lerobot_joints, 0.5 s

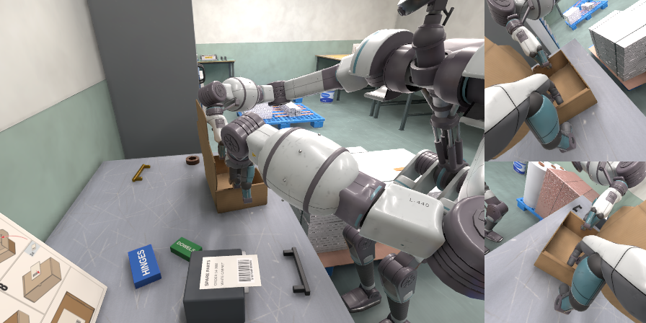R joints 75 61 -41 104 96 -80 -53, 652 -317 57, 2 -10 -100, 8 99 -9, 28, tips 24 24 133, 25 92 135, 9 54 86. L joints 97 29 -69 99 86 -72 -31, 675 -55 59, 3 8 -100, 7 99 8, 28, tips 24 -24 133, 25 -92 135, 8 -54 93. Torso joints 376. Base. Camera 892 564 496, -30 -84 -44, -94 34 -2
{"right_j1.pos": 75.1, "right_j2.pos": 61.1, "right_j3.pos": -41.4, "right_j4.pos": 104.3, "right_j5.pos": 95.8, "right_j6.pos": -80.2, "right_j7.pos": -53.1, "right_grip.pos": 24, "right_thumb_x.pos": 24.1, "right_thumb_y.pos": 24.2, "right_thumb_z.pos": 132.9, "right_index_x.pos": 24.5, "right_index_y.pos": 91.8, "right_index_z.pos": 134.8, "right_middle_x.pos": 8.5, "right_middle_y.pos": 53.9, "right_middle_z.pos": 86.5, "left_j1.pos": 97.3, "left_j2.pos": 29.4, "left_j3.pos": -69.4, "left_j4.pos": 99.4, "left_j5.pos": 85.9, "left_j6.pos": -72.5, "left_j7.pos": -31.1, "left_grip.pos": 24, "left_thumb_x.pos": 24.1, "left_thumb_y.pos": -24.2, "left_thumb_z.pos": 133.3, "left_index_x.pos": 24.5, "left_index_y.pos": -91.9, "left_index_z.pos": 134.7, "left_middle_x.pos": 8.3, "left_middle_y.pos": -54.0, "left_middle_z.pos": 93.3, "t1.pos": 376.0, "forward.pos": 0.0, "left.pos": 0.0, "turn_left.pos": 0.0}

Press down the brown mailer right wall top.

{"right_j1.pos": 75.7, "right_j2.pos": 60.8, "right_j3.pos": -41.7, "right_j4.pos": 103.7, "right_j5.pos": 95.8, "right_j6.pos": -81.6, "right_j7.pos": -52.6, "right_grip.pos": 25, "right_thumb_x.pos": 24.1, "right_thumb_y.pos": 23.2, "right_thumb_z.pos": 134.9, "right_index_x.pos": 24.5, "right_index_y.pos": 92.8, "right_index_z.pos": 136.8, "right_middle_x.pos": 8.6, "right_middle_y.pos": 55.0, "right_middle_z.pos": 98.6, "left_j1.pos": 97.9, "left_j2.pos": 29.0, "left_j3.pos": -69.7, "left_j4.pos": 99.0, "left_j5.pos": 86.3, "left_j6.pos": -74.0, "left_j7.pos": -30.5, "left_grip.pos": 26, "left_thumb_x.pos": 24.3, "left_thumb_y.pos": -23.5, "left_thumb_z.pos": 133.8, "left_index_x.pos": 24.5, "left_index_y.pos": -92.5, "left_index_z.pos": 135.3, "left_middle_x.pos": 8.1, "left_middle_y.pos": -56.0, "left_middle_z.pos": 99.2, "t1.pos": 374.9, "forward.pos": -0.1, "left.pos": 0.0, "turn_left.pos": 0.0}
